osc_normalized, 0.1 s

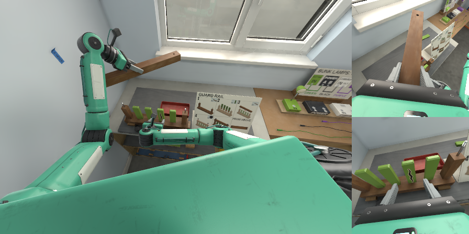R 539 13 973, 77 -28 -58, -34 -94 0, 70. L 698 51 1255, 23 -67 -71, -94 -33 0, 48. Base. Camera 126 -15 1624, 53 -12 -84, -22 -97 0

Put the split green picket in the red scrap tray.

[0.041, -0.014, -0.024, 0.000, 0.000, 0.000, -0.28, 0.000, 0.000, 0.000, 0.000, 0.000, 0.000, 0.31, 0.000, 0.000, 0.000]
